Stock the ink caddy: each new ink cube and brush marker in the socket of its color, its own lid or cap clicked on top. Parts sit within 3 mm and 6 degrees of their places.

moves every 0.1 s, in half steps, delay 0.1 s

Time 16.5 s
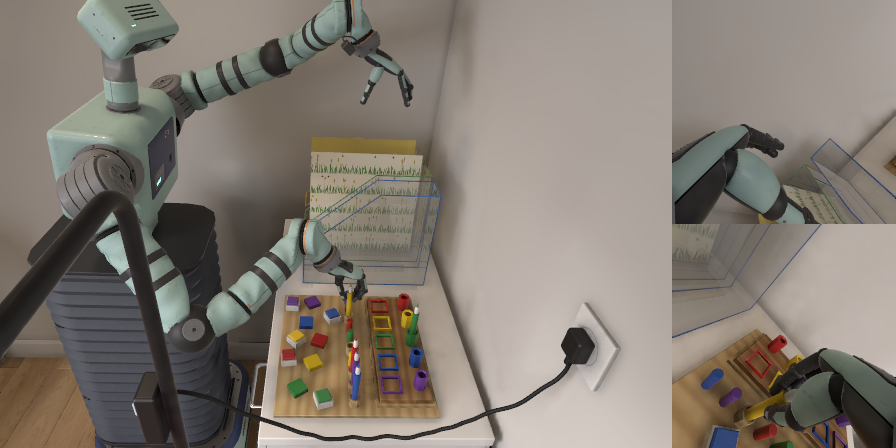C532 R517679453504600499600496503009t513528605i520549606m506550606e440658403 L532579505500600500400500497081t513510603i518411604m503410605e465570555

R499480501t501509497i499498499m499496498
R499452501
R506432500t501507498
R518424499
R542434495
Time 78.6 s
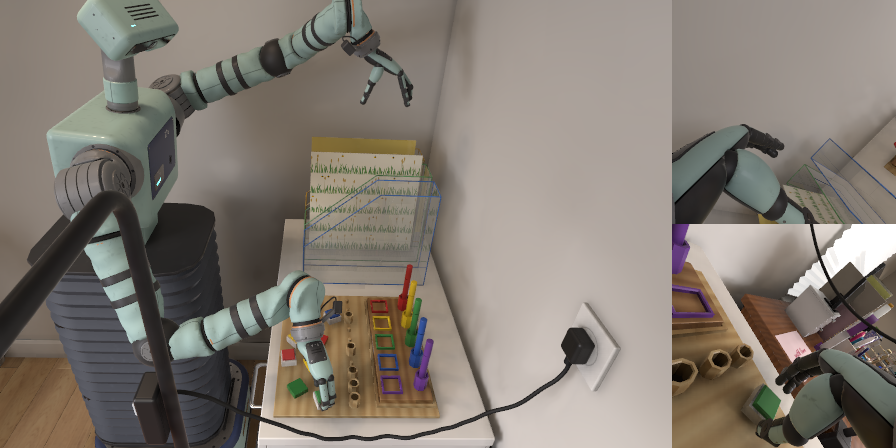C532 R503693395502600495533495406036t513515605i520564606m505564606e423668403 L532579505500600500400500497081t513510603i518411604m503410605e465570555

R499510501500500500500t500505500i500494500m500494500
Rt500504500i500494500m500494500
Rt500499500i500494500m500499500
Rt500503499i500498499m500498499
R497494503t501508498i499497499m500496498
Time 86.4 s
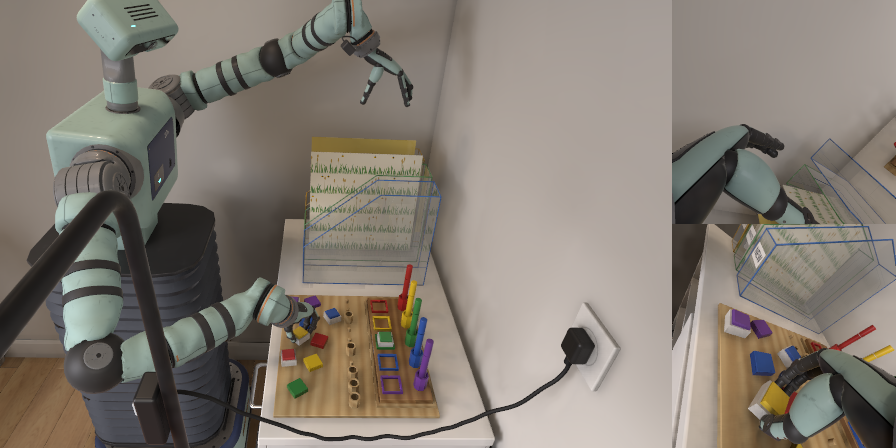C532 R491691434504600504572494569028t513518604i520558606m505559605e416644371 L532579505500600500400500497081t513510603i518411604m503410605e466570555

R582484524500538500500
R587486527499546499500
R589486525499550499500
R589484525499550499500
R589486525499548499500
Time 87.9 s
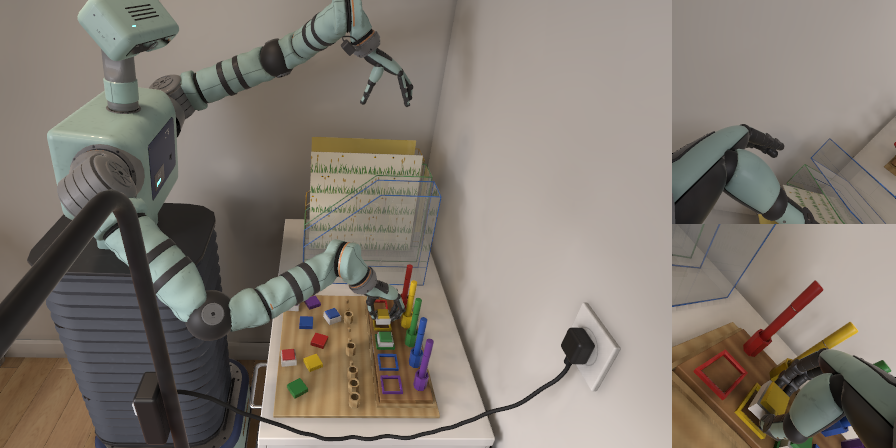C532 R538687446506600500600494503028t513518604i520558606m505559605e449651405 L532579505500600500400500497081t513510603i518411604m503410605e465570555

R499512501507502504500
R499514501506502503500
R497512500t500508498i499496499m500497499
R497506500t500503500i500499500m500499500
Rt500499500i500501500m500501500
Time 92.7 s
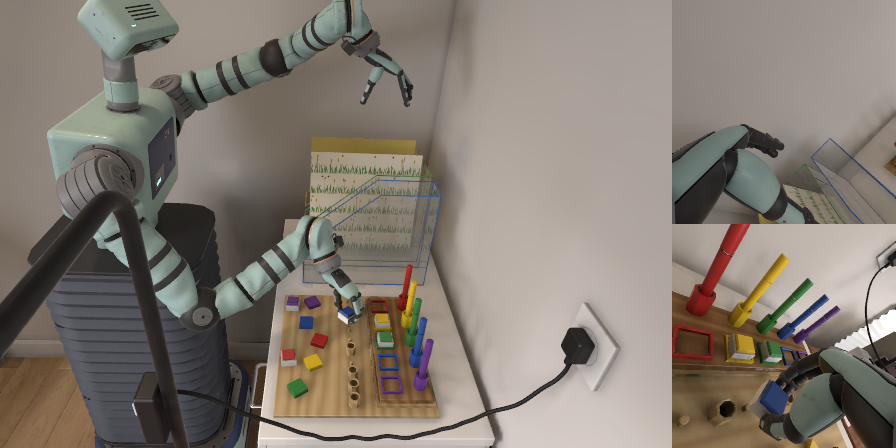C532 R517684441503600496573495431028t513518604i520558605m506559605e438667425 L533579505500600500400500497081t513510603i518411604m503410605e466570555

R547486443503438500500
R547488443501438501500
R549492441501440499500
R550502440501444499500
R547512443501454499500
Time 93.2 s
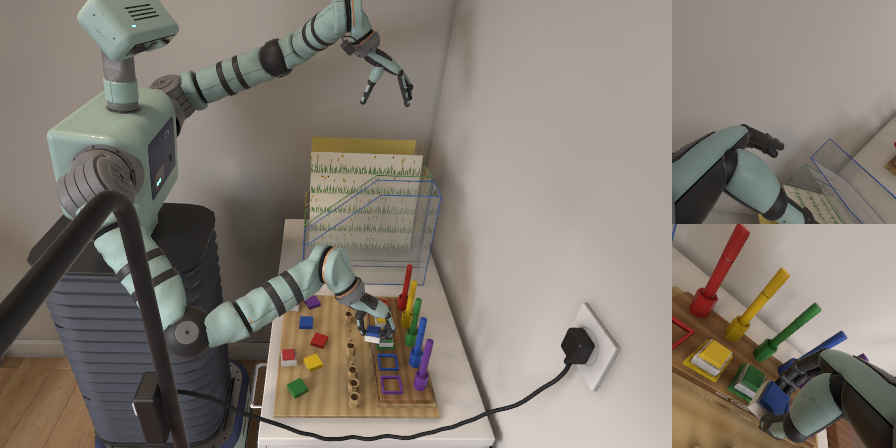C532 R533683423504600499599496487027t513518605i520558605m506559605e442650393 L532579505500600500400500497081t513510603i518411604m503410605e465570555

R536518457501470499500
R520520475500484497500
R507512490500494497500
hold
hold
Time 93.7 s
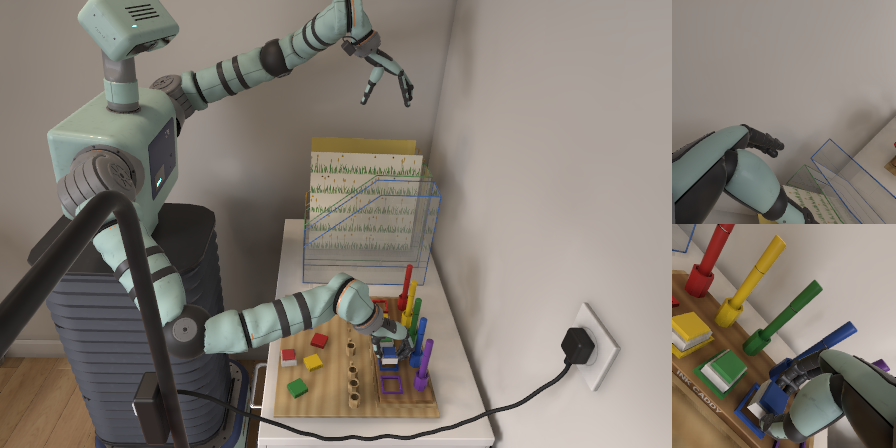C532 R538687417505600500600495502027t513518605i520558605m506559605e443647391 L533579505500600500400500497081t513510603i518411604m503410605e465570555

hold
R499504501501502501500
R499512501501502504500
R499514501501502504500
R499512501501500501500t501509498i500495499m499496499
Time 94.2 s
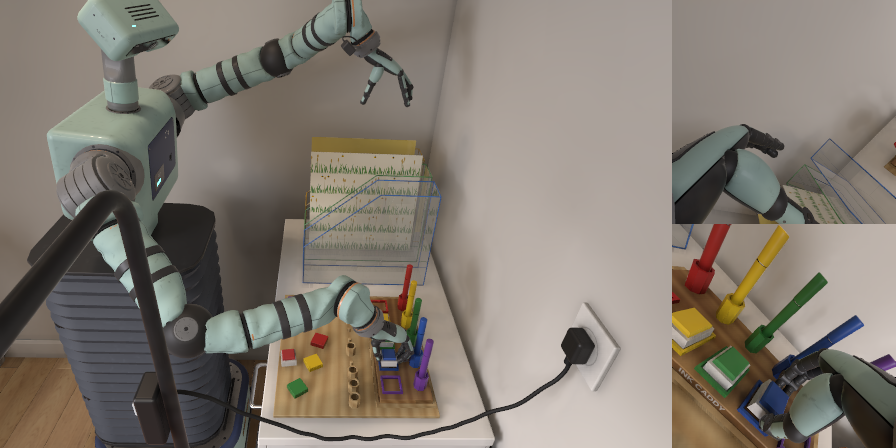C532 R538690417503600501600497501027t513518605i520558605m506559605e443647392 L533579505500600500400500497081t513510603i518411604m503410605e465570555

R497506503t500503500i500498500m500499500
Rt500499500i500501500m500501500
Rt500499500i500501500
Rt500498500i500502500m500502500
Rt500498500i500502500m500502500
R499496501t500497500i500503500m500503500
Rt500498500m500503500
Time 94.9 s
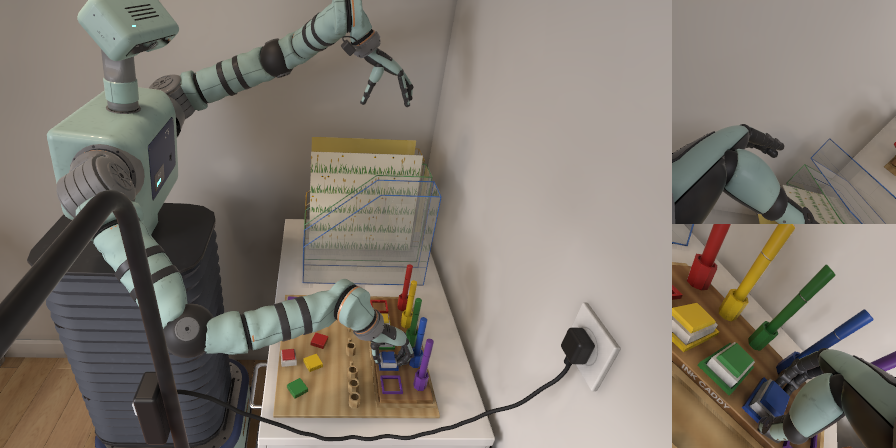C532 R538691417503600502600497501032t512516605i520561606m506561605e443648392 L533579505500600500400500497081t513510603i518411604m503410605e465570555

Rt500499500i500502500
hold
Rt500501500
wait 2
R491476503500504500500
R480458503500508500500t500498500i500502500m500502500
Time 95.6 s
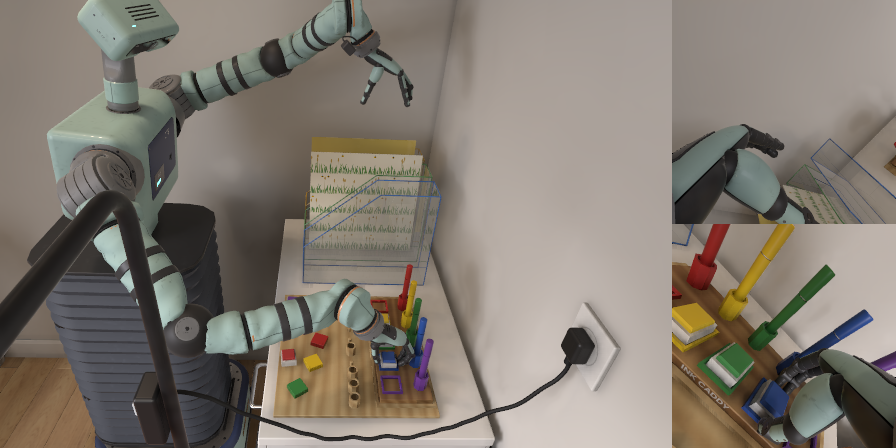C532 R538689417503600502600497500036t512515605i520563606m506564605e443648392 L533579505500600500400500497081t513510603i518411604m503410605e465570555

R452466505500524500500t500497500i500503500m500503500
R424480508499544501500
R416488506497556500500
R421496508497560500500
R426500508497562500500
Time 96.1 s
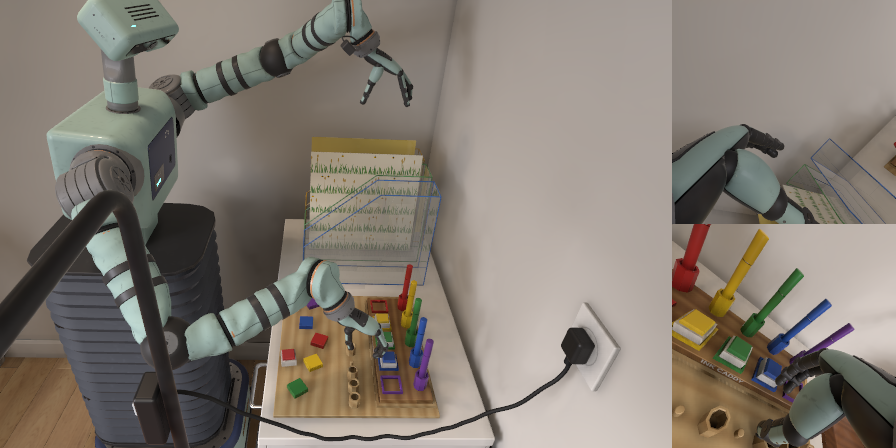C532 R520684418503600500592497461041t512512605i520566606m506566605e433656391 L532579505500600500400500497081t513510603i518411604m503410605e465570555

R428502506497564500500
R428502506497564500500e474556570
R429502508499564501500e472556589
R425502509499564501500e468556607
R422502509496562501500
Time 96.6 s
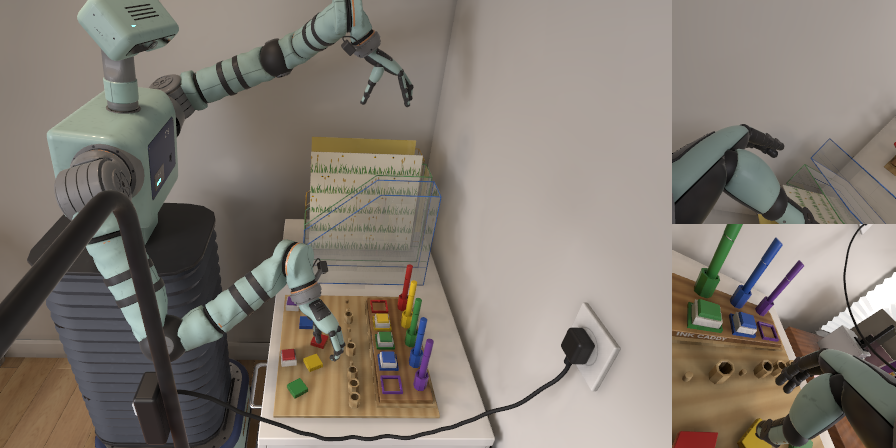C532 R500685419503600498553496415042t512512605i520566606m506566605e423671412 L532579505500600500400500497081t513510603i518411604m503410605e465570555

R421502508496556501500
R421504508497550503500
R439510506497536503500
R465514504499520501500
R483510503499508501500
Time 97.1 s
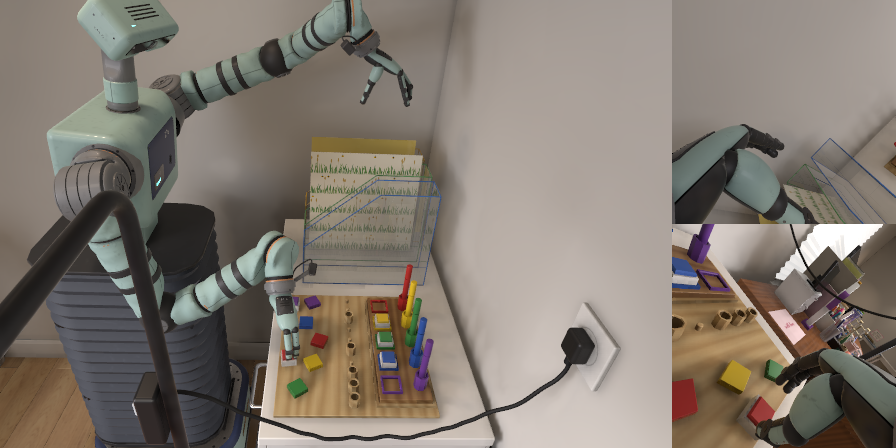C532 R484688421501600495517495402042t512512605i520566606m506566605e413678433 L532579505500600500400500497081t513510603i518411604m503410605e465570555

hold
hold
hold
R499512501
R497526500t500504500i500497500m500497500
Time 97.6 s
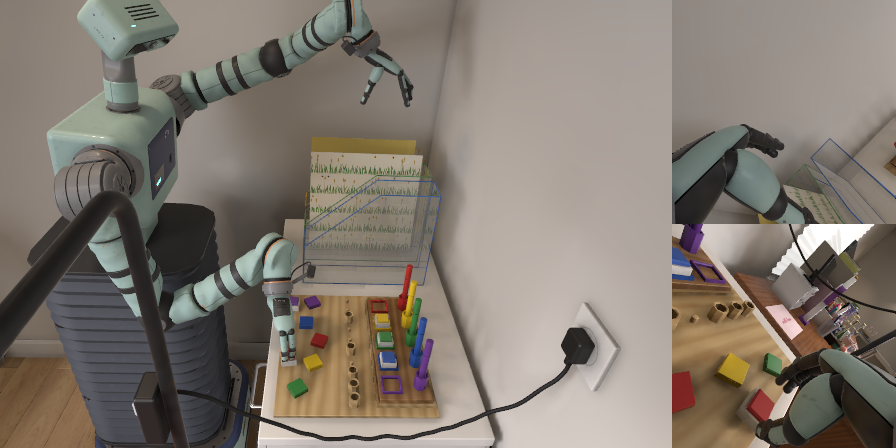C532 R483690421501600495516495401042t512512605i520566606m506566605e412678433 L532579505500600500400500497081t513510603i518411604m503410605e466570555

R499526499t500506500i500495500m500495500
R499520499i500494500
R497510500t500505500i500494500m500495500
Rt500505500i500494500m500495500
Rt501500500i500499500m500495500
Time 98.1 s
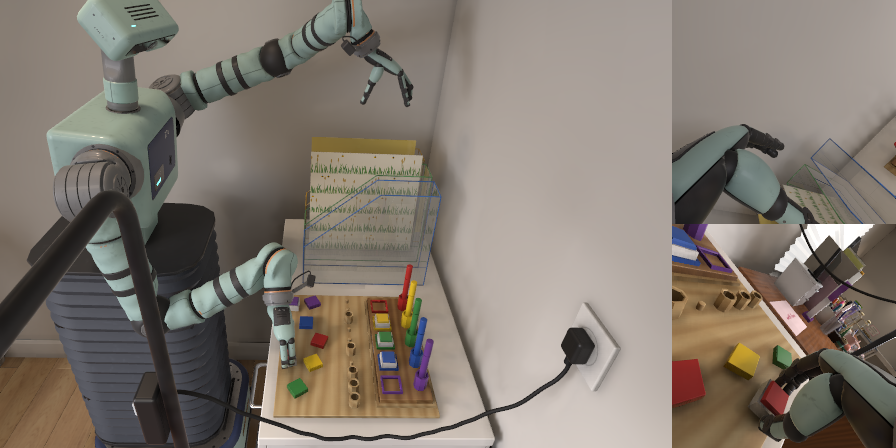C532 R483695420501600495516494401029t512518605i520560606m506560605e410678430 L532579505500600500400500497081t513510603i518411604m503410605e466570555

Rt501503499i499497499m500499499
R499494501t501508498i499496499m499498499
R506484506500496500500t501513497i499494499m499497499
R514472511500492500500
R529472524500482500500t500512498i499493499m500495499
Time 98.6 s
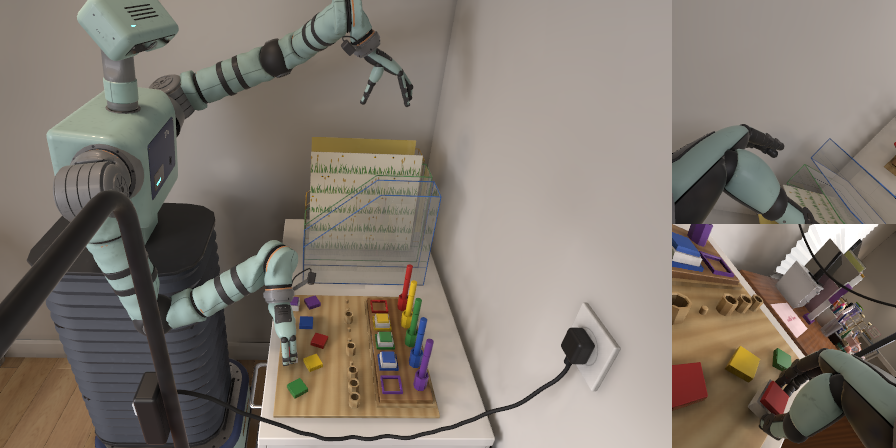C532 R485692422501600495519495402028t513519604i520559606m505560605e412678431 L532579505500600500400500497081t513510603i518411604m503410605e466570555

R549478539500470500500e544488479
R562484549501458499500e554482458
R567486552501448499500e557474444
R567488549501442499500
R564488549501440499500
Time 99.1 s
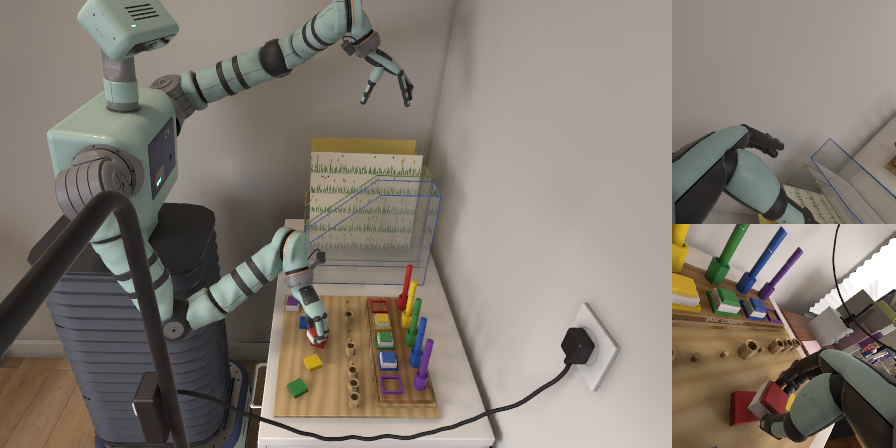C532 R502688434503600495557494418028t512519605i520559606m505560605e426672420 L533579505500600500400500497081t513510603i518411604m503410605e465570555

R560488547503440500500
R559490546503442500500
R559488546501442499500e559444448
R560488547501440499500
R566488550503440500500
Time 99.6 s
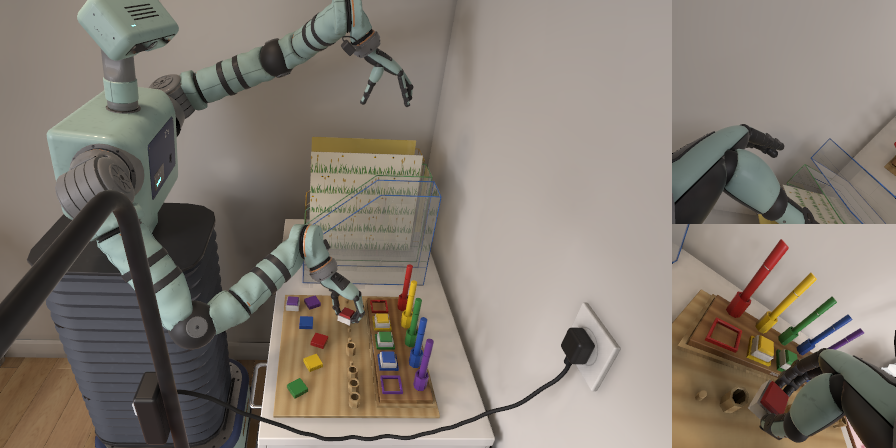C532 R519686447504600497592495461028t512519605i520559606m505560605e442659407 L533579505500600500400500497081t513510603i518411604m503410605e465570555

R569488553503442500500
R566490550503450500500
R559496543503462497500
R539502532503476497500
R521508519501486499500
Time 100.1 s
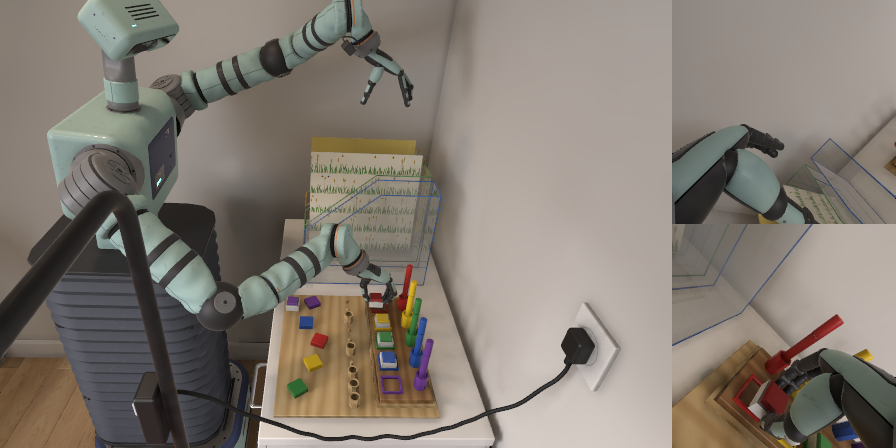C532 R536686459505600500600495501028t512519605i520559606m505560605e454648410 L533579505500600500400500497081t513510603i518411604m503410605e465570555

R508504509
hold
hold
R497506500506504497500
R497516500509506497500
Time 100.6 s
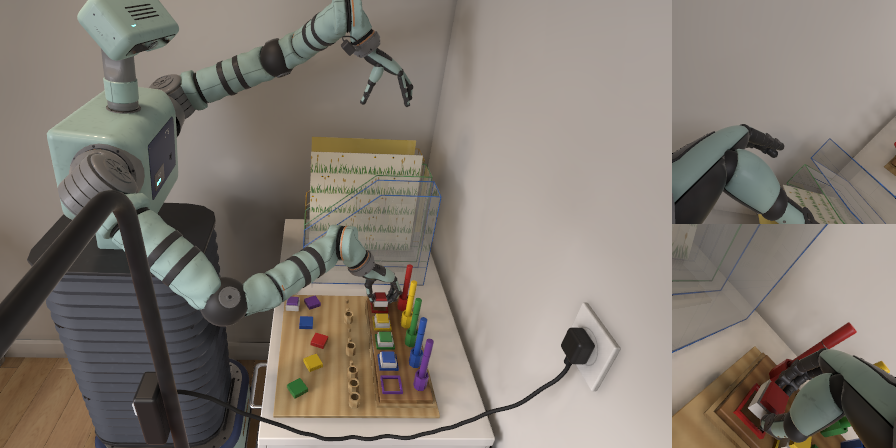C532 R537687460506600502600494502028t512519605i520559606m505560605e454648411 L532579505500600500400500497081t513510603i518411604m503410605e465569555

R497518500506504500500
R497512500t501508499i500495499m500496499
R497506500t500503500i500498500m500499500
Rt500499500i500501500m500501500
Rt500499500i500502500m500502500
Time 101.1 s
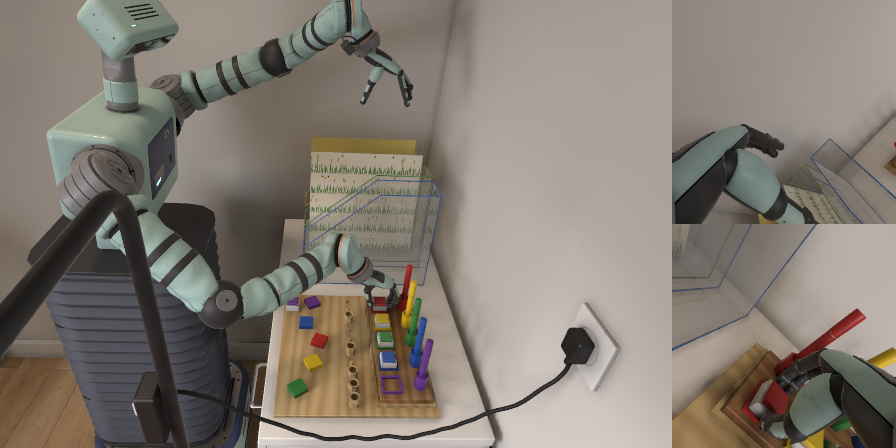C532 R537691460506600504600494500029t512518605i520560606m505560606e453650411 L532579505500600500400500497081t513510603i518411604m503410605e465570555

Rt500498500i500502500m500502500
Rt500498500i500502500m500502500
Rt500496500i500503500m500503500
Rt501496500m500502500
Rt501496500
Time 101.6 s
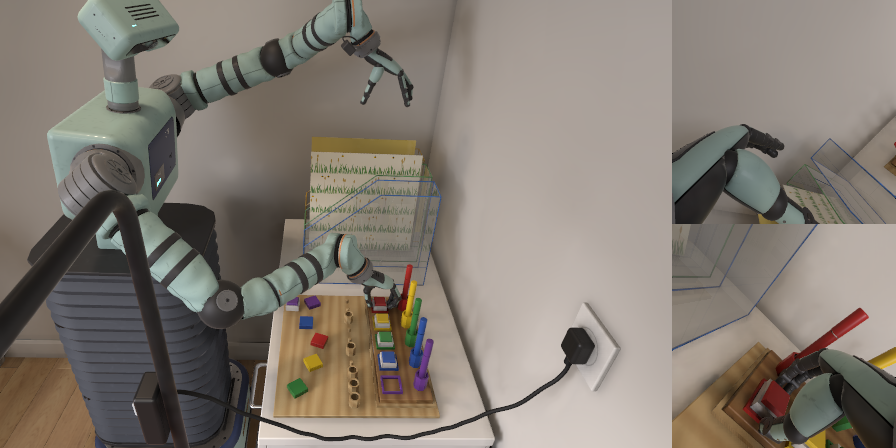C532 R537691460506600504600494500036t511515605i520563606m505564606e453650411 L533579505500600500400500497081t513510603i518411604m503410605e465570555

Rt501499500i500502500
Rt500501500i500501500
Rt500502500
Ri500499500
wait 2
R492480500
R482466501t500499500i500502500m500501500
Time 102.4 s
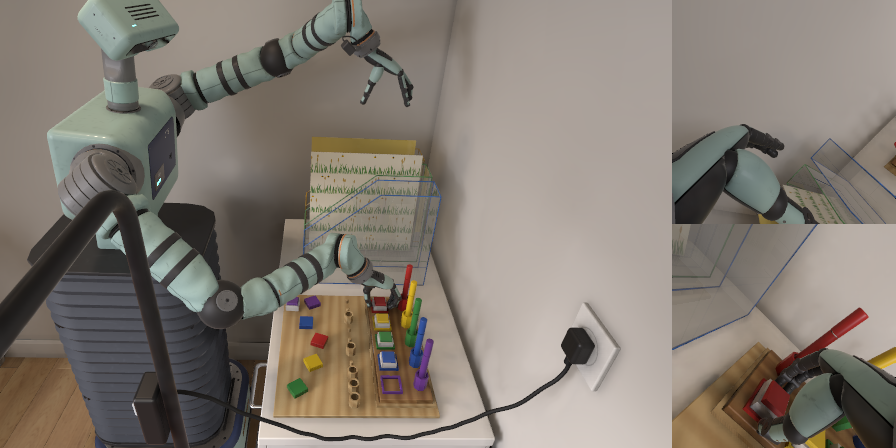C532 R537690460506600504600494500037t512515605i520564606m505564606e453650411 L533579505500600500400500497081t513510603i518411604m503410605e465570555

R458468502t500497500m500503500
R431480503e472516471
R411490503497502500500e462524470
R401496504
R398500504499502501500
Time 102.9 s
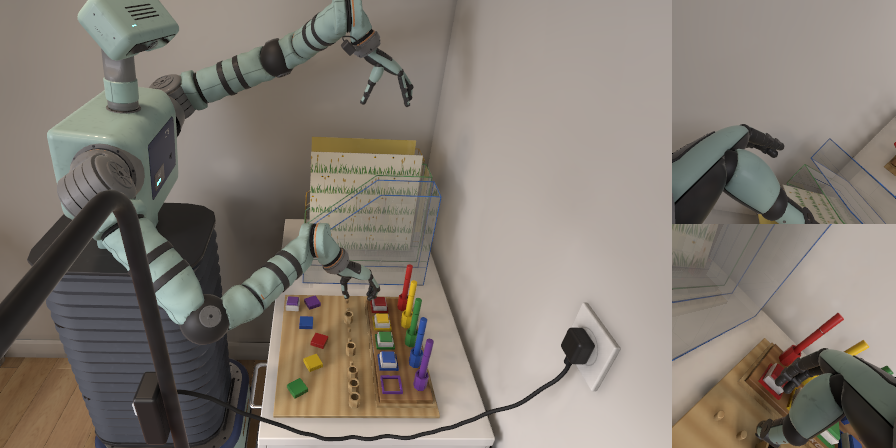C532 R518685461507600503600493499042t512512605i520566606m505567606e444655403 L532579505500600500400500497081t513510603i518411604m503410605e465570555

R398502504497504503500
R400502506
R401500504496502501500e451528492
R409502505e455524494
R422504503499502501500e456522498
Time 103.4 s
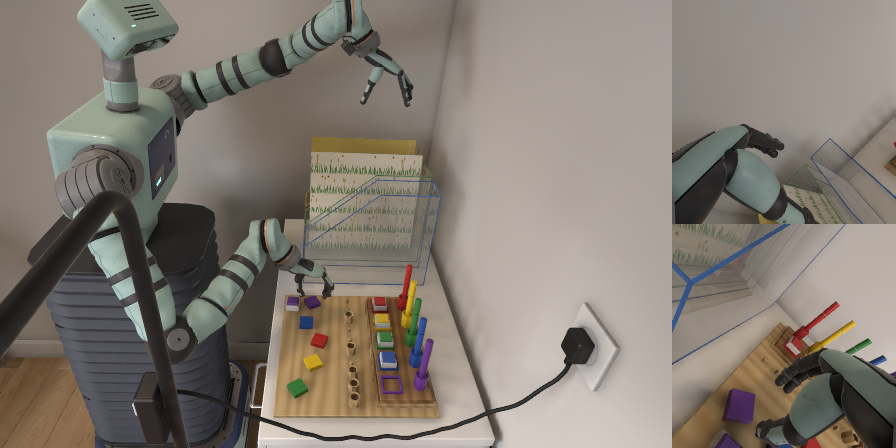C532 R491686462506600501600494497042t512512605i520566606m505567606e429664400 L532579505500600500400500497081t513510603i518411604m503410605e465570555

R445508504e467516498
R467510504499500501500
R484508501
hold
hold
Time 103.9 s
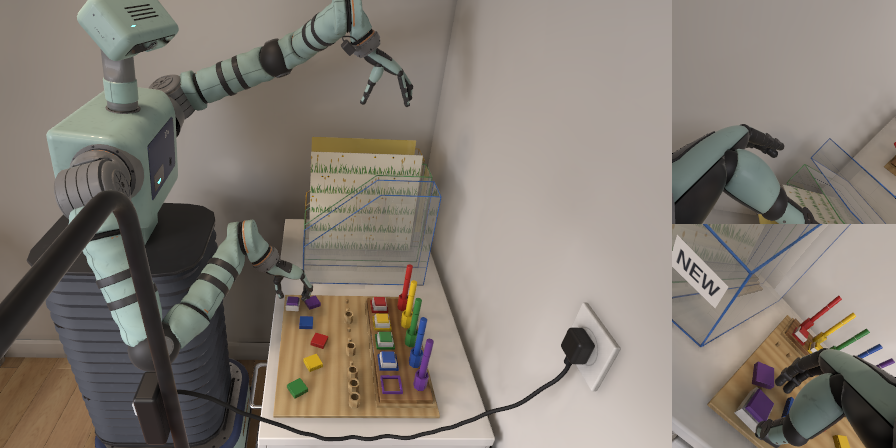C532 R483688462506600500600494497042t512512605i520566606m505567606e423666399 L533579505500600500400500497081t513510603i518411604m503410605e466570555

hold
R499510501
R500524503499502501500t500504500i500495500m500497500
R500526503t500506500i500492500m500494500
R497520503t500506500
R497510500t500506499i500492499m500494499
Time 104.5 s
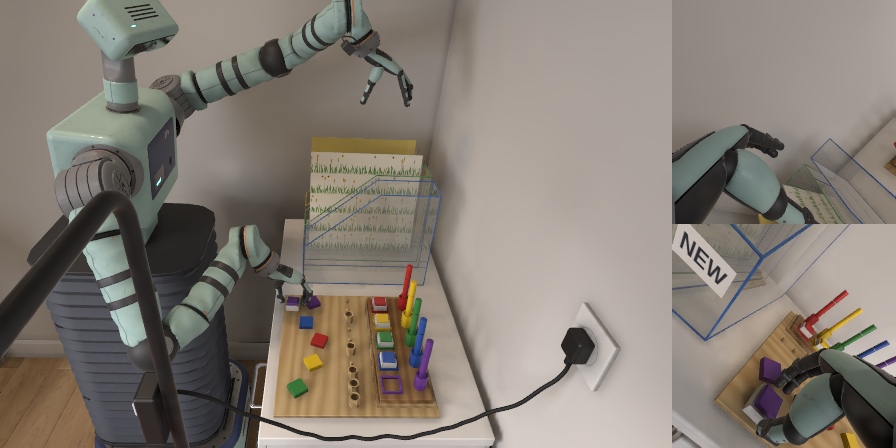C532 R483693462505600500600495496036t512515605i520562606m505564606e422667399 L532579505500600500400500497081t513510603i518411604m503410605e466570555

Rt500502499i500497499m500494499
Rt500499500m500495500
R499498501t501502500i500496499m499500500
Rt501508499i499495499m500500499
Rt501513498i499494499m500498499
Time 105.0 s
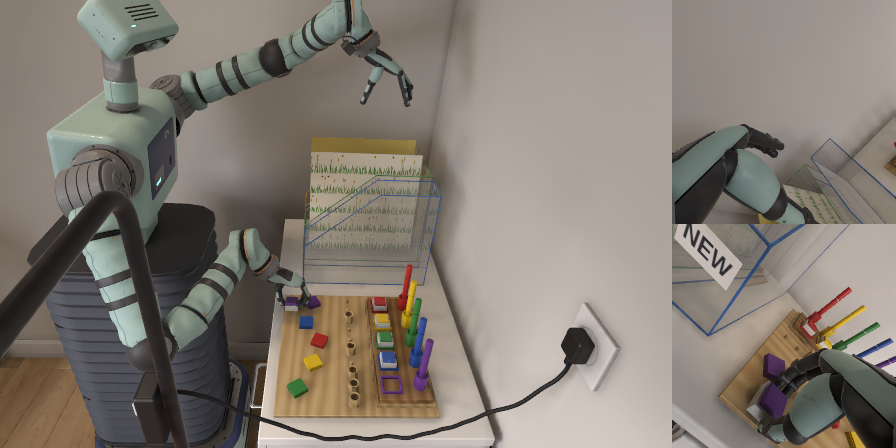C532 R483695462505600500600495496030t512516605i520558605m505558606e422667399 L532579505500600500400500497081t513510603i518411604m503410605e466570555

R501490499t501513498i499494499m500496499
R507478493i499493499
R520474478i499492498
R539476457500498500500e523466464
R553480440e526454449
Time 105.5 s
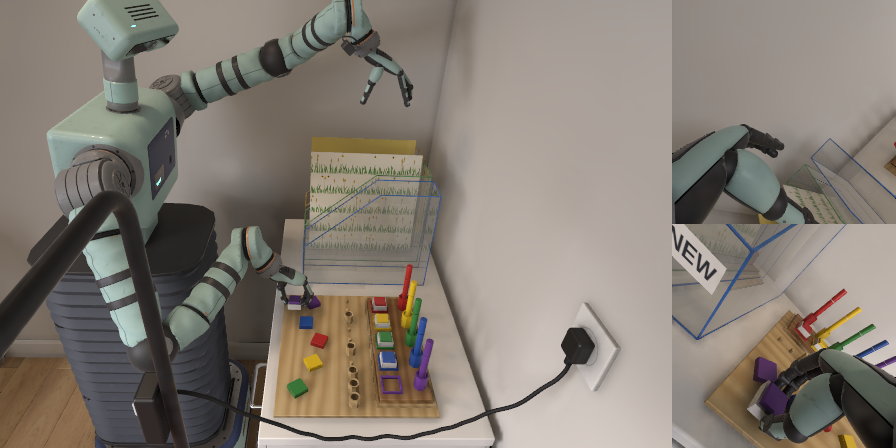C532 R487691459505600500600495496028t512518605i520557606m505559605e425663395 L532579505500600500400500497081t513510603i518411604m503410605e466570555

R565482429500498500500
R569484424
R569484424500498497500
R567484426500496497500
R570484426
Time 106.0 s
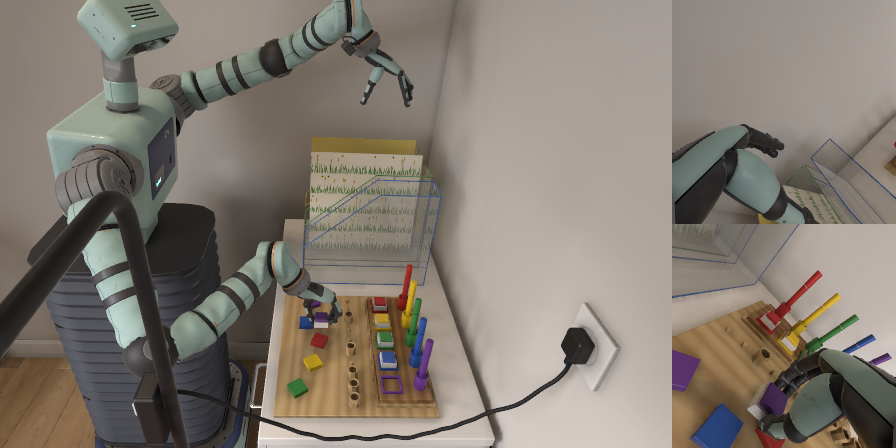C532 R506687438505600500600495498028t512518605i520557606m505558605e430650383 L533579505500600500400500497081t513510603i518411604m503410605e465570555

R570484426499496499500
R567484426
R567484426
R569484424500498500500
R565490429
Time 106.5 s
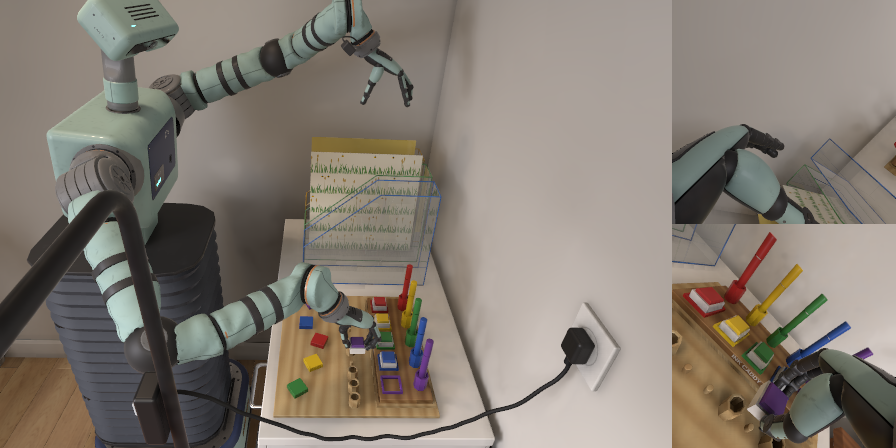C532 R525684417505600500600495501028t512518605i520557606m505558605e436640379 L533579505500600500400500497081t513510603i518411604m503410605e465570555

R560500436500498497500
R546510450
R527518471
R513516487
hold
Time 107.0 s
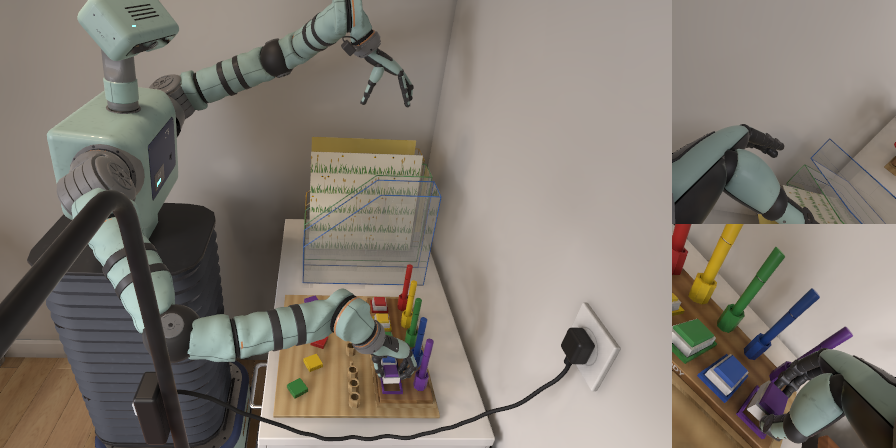C532 R539687403505600501600495503028t512518605i520557606m505558605e442639383 L533579505500600500400500497081t513510603i518411604m503410605e465570555

hold
R496496501
hold
hold
R500504503499504501500
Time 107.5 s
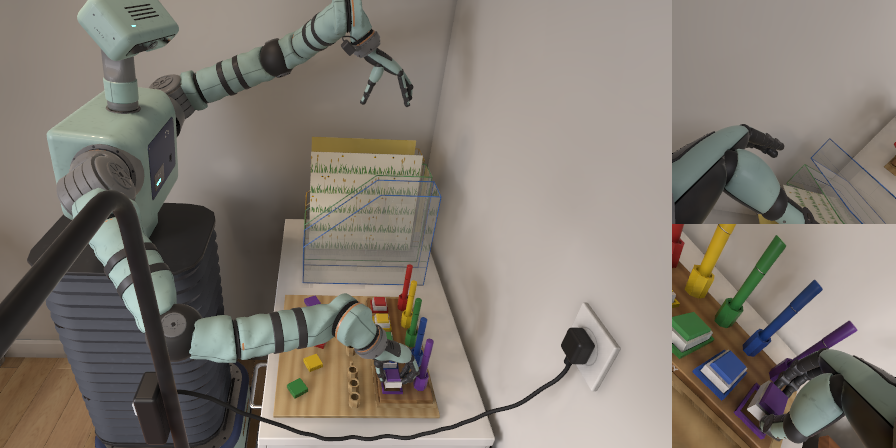C532 R539687402506600500600494503028t512518605i520557606m505558605e442639383 L532579505500600500400500497081t513510603i518411604m503410605e465570555

R500510503499508504500
R497512503
R497510503500502500500t501509498i499495499m500497499
R497504503t500503500i500498500m500499500
Rt500499500i500501500m500501500
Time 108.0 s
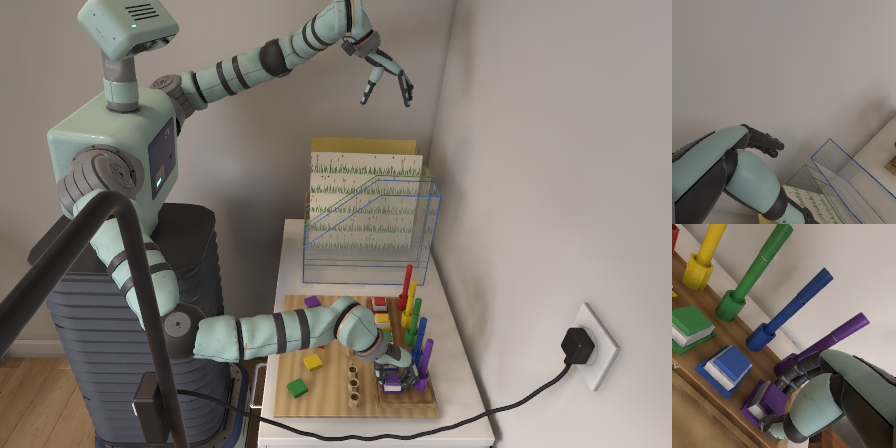C532 R539690402504600500600496499028t512518605i520557606m505558605e443640384 L533579505500600500400500497081t513510603i518411604m503410605e465570555

Rt500499500i500501500m500502500
Rt500498500i500502500m500502500
Rt500498500i500502500m500503500
R499496501t500496500i500503500m500503500
Rt501499500i500505500
Ri500503500
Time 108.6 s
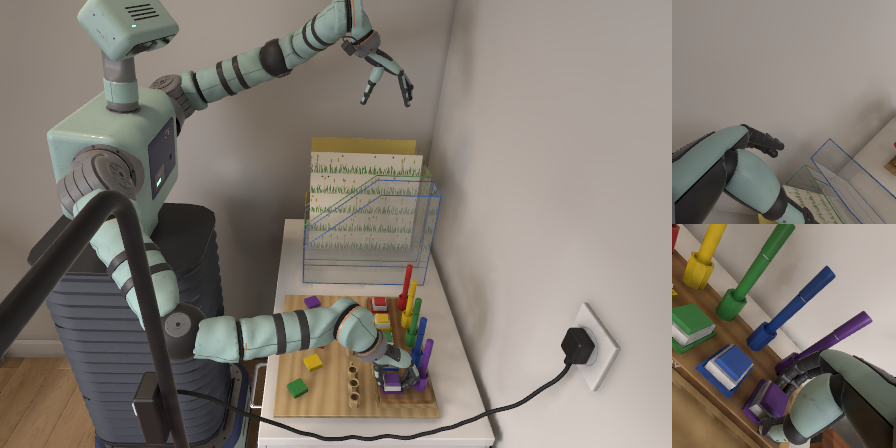C532 R539691402504600500600496499036t512513605i520561606m505563605e443640384 L533579505500600500400500497081t513510603i518411604m503410605e465570555

Rt501501500
Rt500501500
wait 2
R491480503
R480466508500496500500t500499500i500502500m500502500
R457470519500488500500t500498500i500503500m500503500
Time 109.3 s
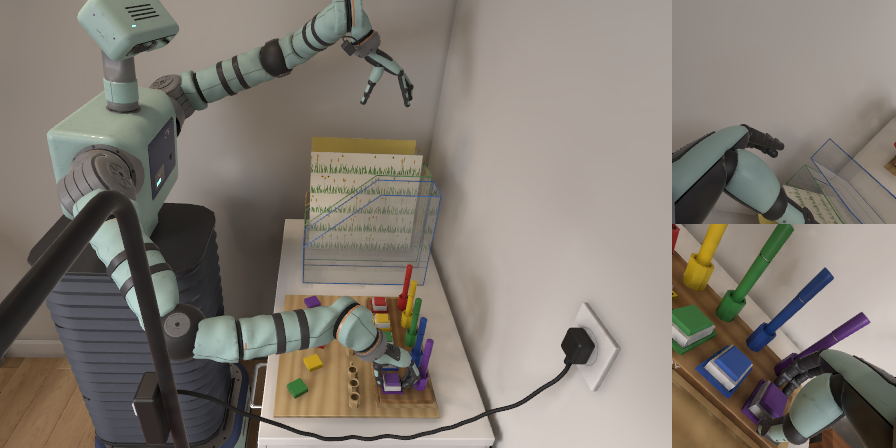C532 R538688403504600500600496499037t513514605i520564606m505563605e441639382 L533579505500600500400500497081t513510603i518411604m503410605e465570555

R433480526500482500500m500503500
R418492530500472500500
R408500534501464501500
R405504537501462501500
R405506537501462501500
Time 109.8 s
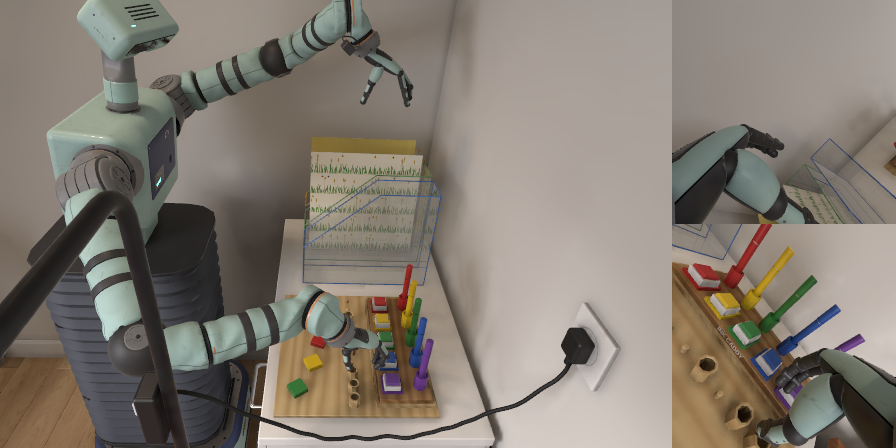C532 R518686410504600500597496523041t512513605i520566606m505567605e426637371 L532579505500600500400500497081t513510603i518411604m503410605e465570555

R413506534501468501500
R426508527501474501500
R447510521501484501500
R469512514501492501500
R484508507
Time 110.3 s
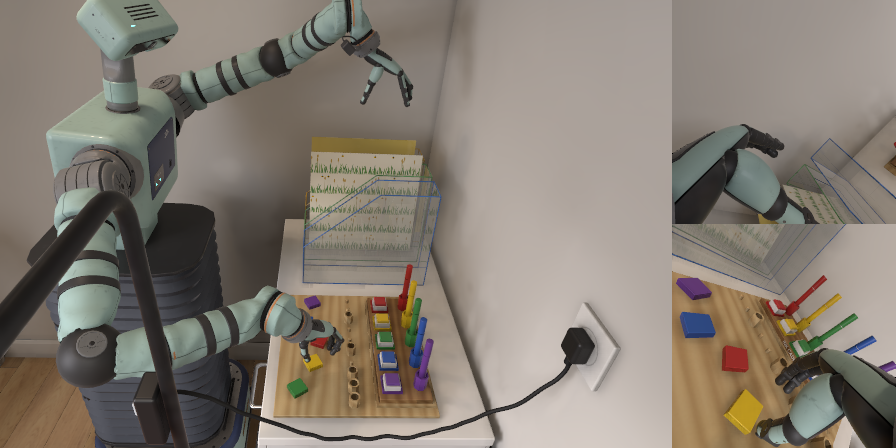C532 R499689417504600502589496545041t512513605i520566606m505567605e416635366 L532579505500600500400500497081t513510603i518411604m503410605e466570555

hold
hold
hold
R497512503499498499500
R497526503t500504500i500496500m500497500
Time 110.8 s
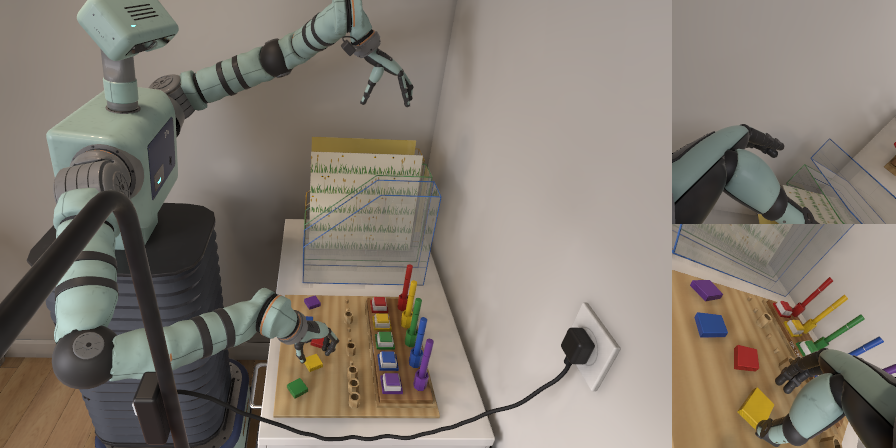C532 R498691418504600502588496547041t512513605i520566606m505567605e415636366 L532579505500600500400500497081t513510603i518411604m503410605e466570555

R499528501t500506500i500493500m500495500
R499522501m500495500
Rt500505500i500492500m500495500
R499500501t500505500i500492500m500495500
Rt500500499i500498499m500495500
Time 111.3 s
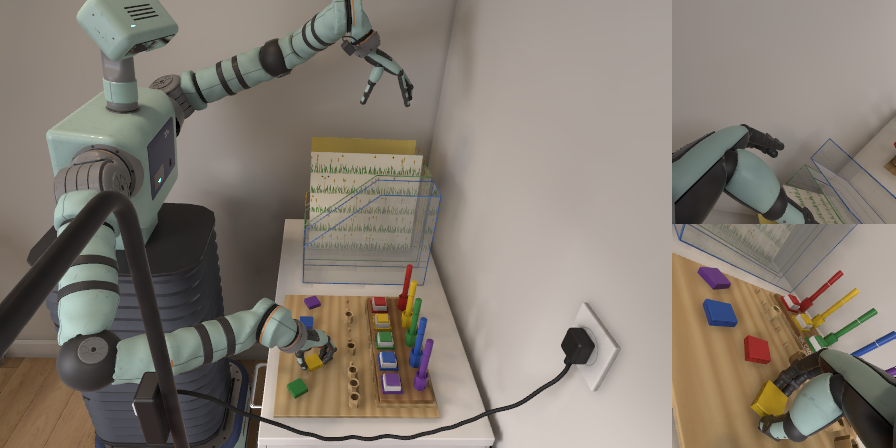C532 R498696418504600502588496547030t512517605i521559606m505561605e415639368 L532579505500600500400500497081t513510603i518411604m503410605e465570555

Rt501504499i499495499m500499500
R499496501t501511498i499493498m500497499
R506484506500502500500t502518496i499490497m500494497
R515472513500504500500t502519495i499490497m500493497
R538466530500510500500t502519495i498489497
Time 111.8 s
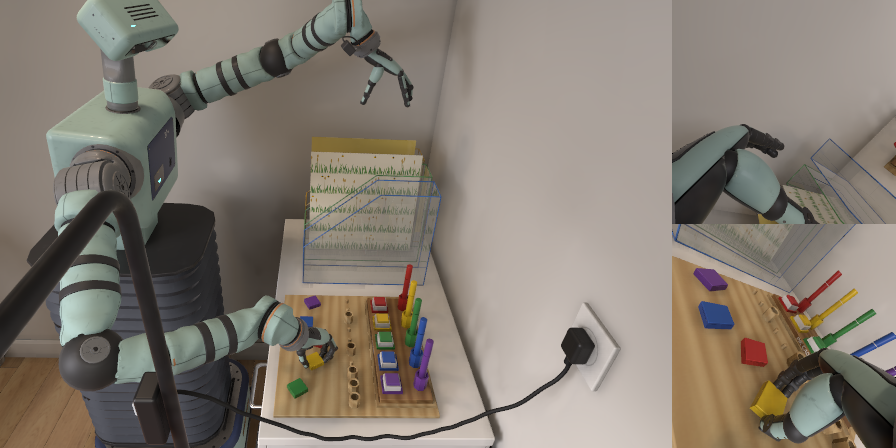C532 R500694419504600502589496545027t512518604i521557606m506558605e417638368 L532579505500600500400500497081t513510603i518411604m503410605e466570555

R559466546500518500500
R574468556499526499500
R583472562500530497500
R585474565500532497500
R583476565500534500500
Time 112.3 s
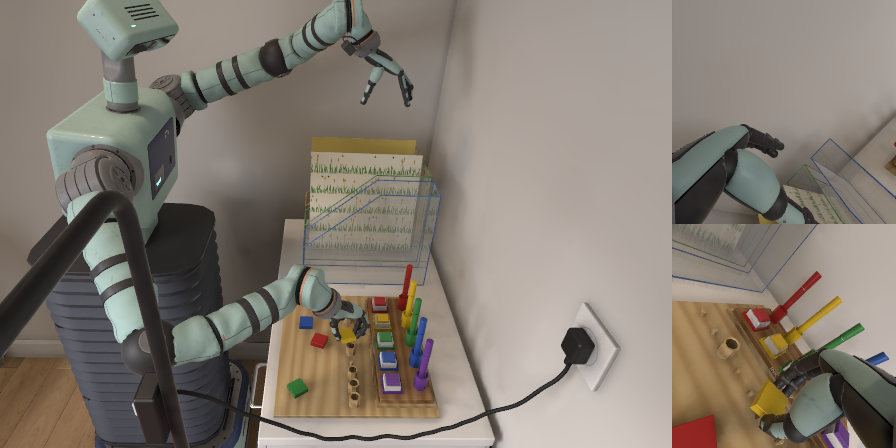C532 R521687434504600501597496523027t512518604i520557606m506559605e437646384 L533579505500600500400500497081t513510603i518411604m503410605e466570555

R577478559500530500500
R567484552500522497500
R548494537500514497500
R525504523499508499500
R508504509
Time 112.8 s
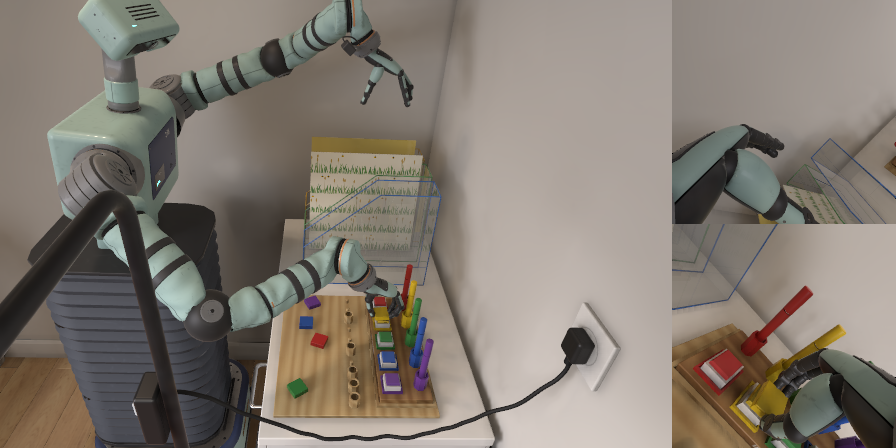C532 R537685446504600500600496504027t512518604i520557606m506559605e451646401 L533579505500600500400500497081t513510603i518411604m503410605e465570555

hold
R497496500
hold
R499498501
R499508501500506500500
R499518501501510499500t502514497i499492498m499495498
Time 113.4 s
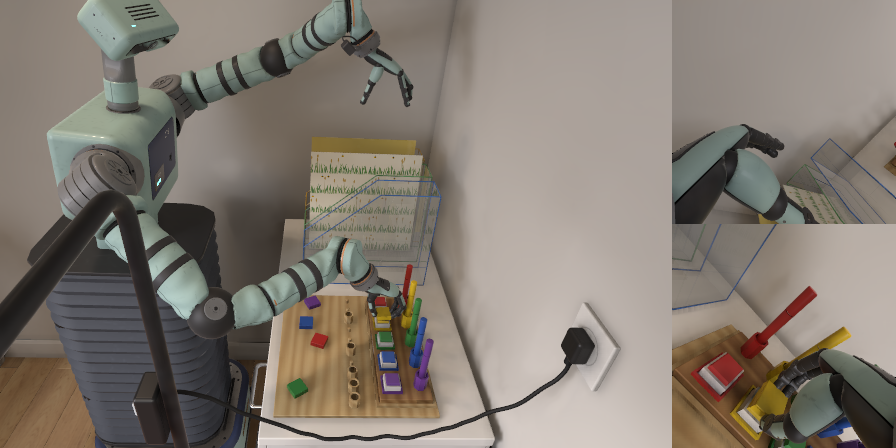C532 R538685446504600500600496503027t512518604i520557606m506559605e451647402 L532579505500600500400500497081t513510603i518411604m503410605e465570555

R497512500501508499500t501505499i500497499m500498499
Rt500499500i500501500m500501500
Rt500499500i500501500m500501500
Rt500498500i500502500m500502500
R499498501t500498500i500502500m500502500
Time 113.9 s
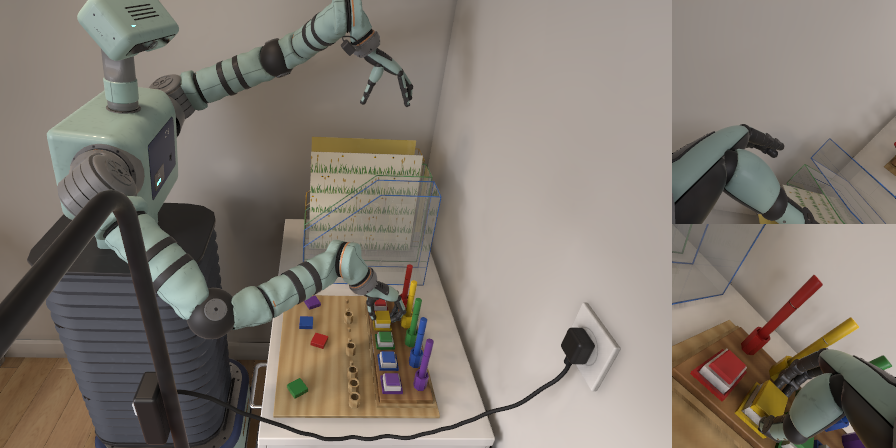C532 R538688446505600501600495498031t512516605i521559606m506560605e451648403 L532579505500600500400500497081t513510603i518411604m503410605e465570555

Rt500497500i500503500m500503500
Rt500498500i500504500m500502500
Rt500499500
Rt500501500
hold
hold
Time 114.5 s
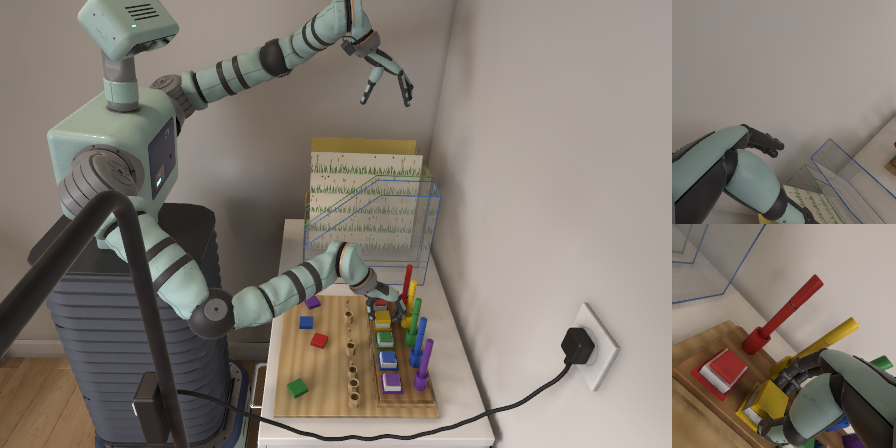C532 R538688446505600501600495498036t512515604i521564606m506563605e451648403 L532579505500600500400500497081t513510603i518411604m503410605e465570555

R492484500
R483472497500502500500t500498500i499502499m500503500
R465474490500506500500t500497500m500504500
R444484482499512501500i500502500
R425496478499518501500
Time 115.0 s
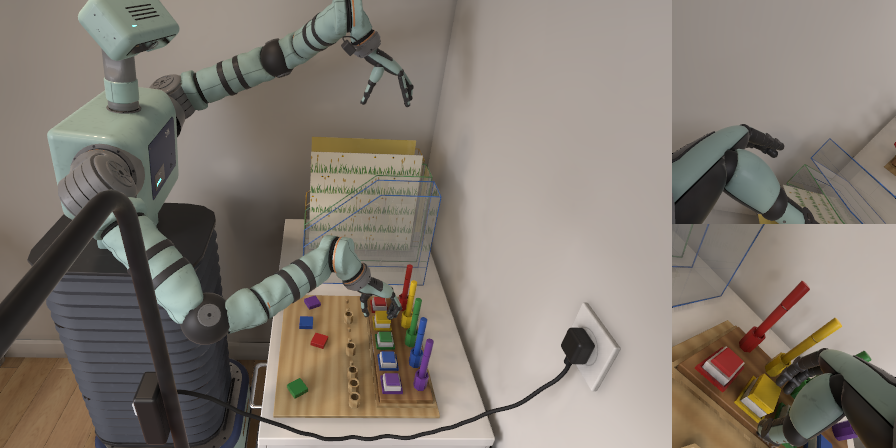C532 R531684443505600500600495494041t512513604i520566605m506566605e447649399 L533579505500600500400500497081t513510603i518411604m503410605e465570555

R413504473501524501500e448526467
R408510472500526503500
R411512472499524501500
R421512476499520501500
R434512481499516501500
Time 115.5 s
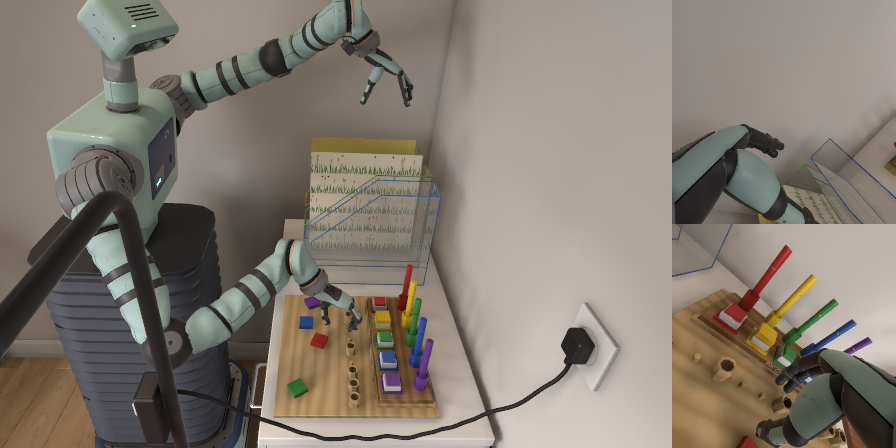C532 R507687436504600499596496473042t512512604i520566605m506567605e430657391 L532579505500600500400500497081t513510603i518411604m503410605e465570555

R453514487499510501500
R470514493499506501500
R486508497
hold
R499498501500500500500
